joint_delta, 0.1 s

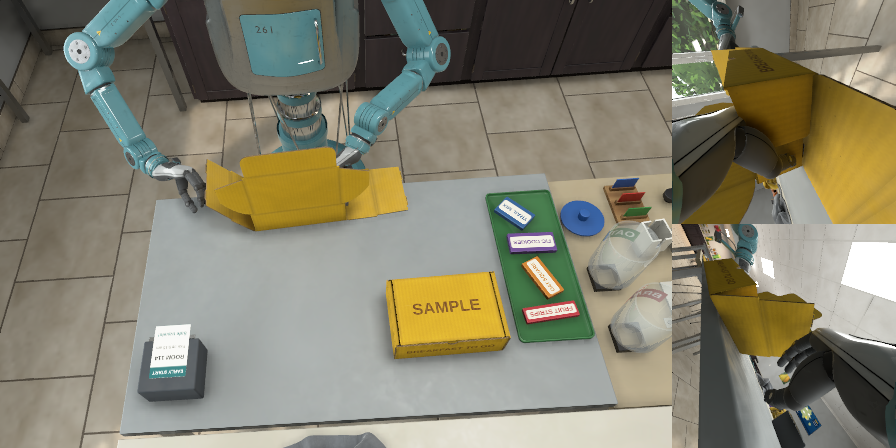R joints 30 61 -69 88 37 42 -11, 477 -246 830, 75 40 -53, 16 67 73, 40, tips 15 19 125, 21 74 125, 4 74 125. L joints 14 31 -36 111 26 -37 -63, 487 117 807, 78 7 -63, -7 100 3, 0, tips 13 -37 123, 21 -49 125, 4 -48 125. Torso joints 306. Base. Camera 1277 122 1950, -54 -2 -84, 5 100 -5

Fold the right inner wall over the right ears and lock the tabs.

R529462490493478479520501t500500500i500501500m501501500 L502501498493504506497501t506462478i497525486m501513492 B500500500
